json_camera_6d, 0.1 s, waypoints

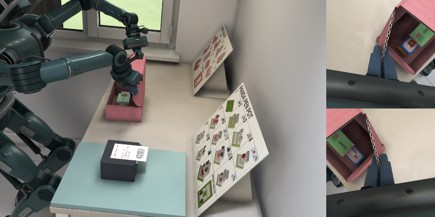R -114 -68 1250, 23 54 81, 83 33 -45, 2. L -110 -217 1508, 22 97 9, -84 23 -50, 2. Base. Camera 1534, 8 -86 -51
{"right": {"position": [-0.114, -0.068, 1.250], "rotation": [0.515, -0.775, 0.368, 0.826, 0.334, -0.454], "gripper": 0.002}, "left": {"position": [-0.110, -0.217, 1.508], "rotation": [0.502, -0.039, -0.864, -0.836, 0.234, -0.496], "gripper": 0.002}, "base": [0.000, 0.000, 0.000]}

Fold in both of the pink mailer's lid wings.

{"right": {"position": [-0.128, -0.080, 1.267], "rotation": [0.800, -0.589, 0.114, 0.461, 0.481, -0.746], "gripper": 0.004}, "left": {"position": [-0.128, -0.208, 1.489], "rotation": [0.789, -0.173, -0.589, -0.484, 0.416, -0.770], "gripper": 0.004}, "base": [0.000, 0.000, 0.000]}
